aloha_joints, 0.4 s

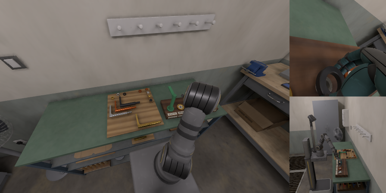R joints 35 24 -13 112 -14 8 25, 389 -352 77, 0 0 -100, 55 -83 0, 49, tips 13 7 105, 19 69 105, 3 68 105. Torso joints 577. Base. Camera 16 137 688, 65 -18 -73, -26 -97 0
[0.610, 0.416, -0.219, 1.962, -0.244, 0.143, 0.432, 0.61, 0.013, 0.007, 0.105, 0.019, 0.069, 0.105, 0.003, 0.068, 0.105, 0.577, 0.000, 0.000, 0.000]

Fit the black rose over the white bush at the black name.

[0.572, 0.449, -0.256, 1.963, -0.252, 0.117, 0.453, 0.43, 0.014, 0.029, 0.102, 0.018, 0.056, 0.103, 0.004, 0.059, 0.103, 0.577, 0.000, 0.000, 0.000]
